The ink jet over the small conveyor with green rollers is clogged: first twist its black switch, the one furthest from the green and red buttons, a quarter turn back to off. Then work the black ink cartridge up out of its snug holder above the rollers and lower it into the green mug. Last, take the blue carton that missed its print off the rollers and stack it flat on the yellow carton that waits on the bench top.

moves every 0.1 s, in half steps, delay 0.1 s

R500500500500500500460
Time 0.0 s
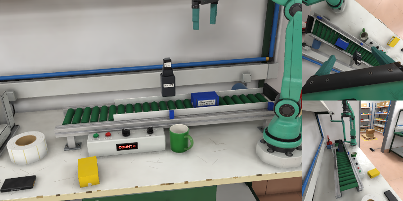C526 R549557517500600500437500423110

R498502499500504500460
R496506499500508500460
R486530497500520500460
R474564494500534500468
R461598491500548500500
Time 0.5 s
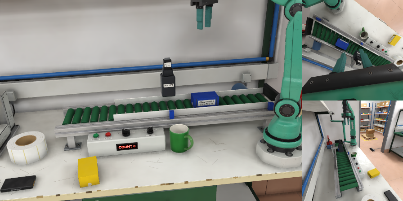C526 R548560517500600500432500427031

R449620488500556500500
R437628486500562500500
R429632484500564500500
R423630482500566500500
R421628483500566500500
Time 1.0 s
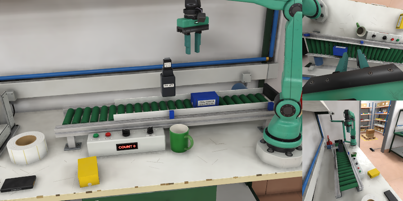C526 R536584514500600500409500460030

R417624482500564500500
R415622481502564501500
R413622480501564503500
R411622480501566503500
R410620481502566501500
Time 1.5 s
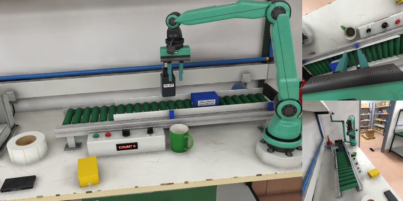C526 R519609510500600500400500504030

R409620481500566500500
R410620481500566500500
R413622480500564500500
R421622481501558503500
R432622486501546503500
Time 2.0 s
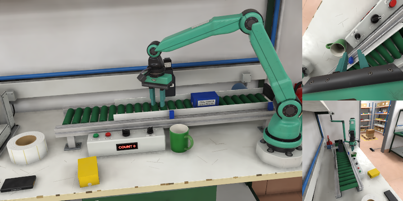C526 R501634506501600500412501548030

R451614489501532503500
R472600495
R488578497
R498556499500502500500
R500534500
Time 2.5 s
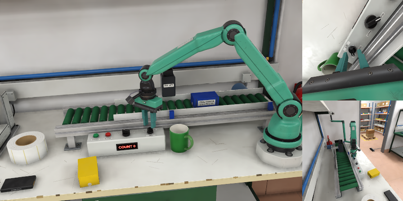C526 R493655505500600500423500563030

hold
R500506500
hold
hold
R500500500500500500470
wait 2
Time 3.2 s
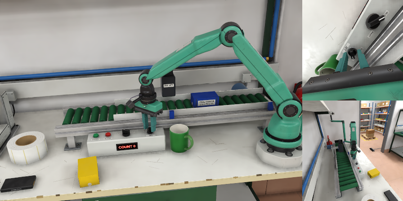C526 R493658505500600500423500564030

hold
hold
hold
hold
R497500501500482500500
R497500501500456500500
